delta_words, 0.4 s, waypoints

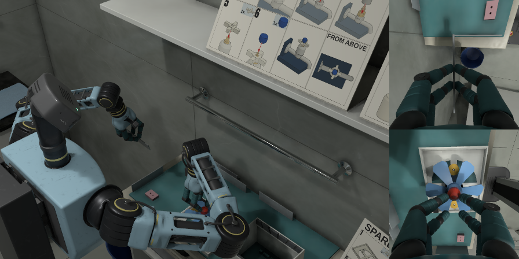R -38 1155 1138, 1 100 0, -71 0 -70, 18, tips 19 -17 131, 19 17 131, -19 16 131, -19 -17 131. L -272 1084 1420, 24 94 22, -69 33 -64, 0, tips 19 6 131, 19 -7 130, -19 -6 130, -19 7 130. Camera 1264, -3 60 80, 100 5 0

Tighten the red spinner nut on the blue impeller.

R down 18 tipaway 0 close 18t500505499i500492497m500492498r500507498 L right 0 open 1t500489495i500521488m500524484r500476485
